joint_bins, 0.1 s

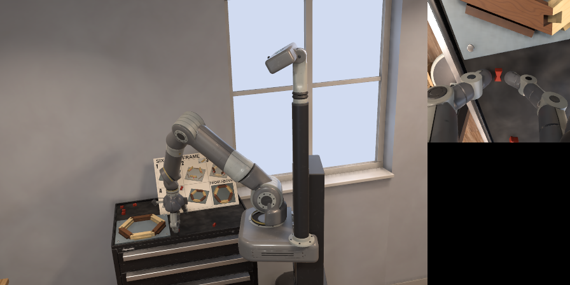R joints -1 42 -38 111 27 46 14, 499 -260 27, 0 -2 -100, 7 -100 2, 18, tips 0 -23 175, 30 124 157, 0 19 178, -30 124 157. Torso joints 892. Base. Camera 15 1476 1007, 15 -94 -30, -99 -13 -7

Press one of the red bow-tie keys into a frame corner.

128 128 128 128 128 128 128 24 128 128 128 128 127 129 128 126 127 128 126 128 128 128 128 128
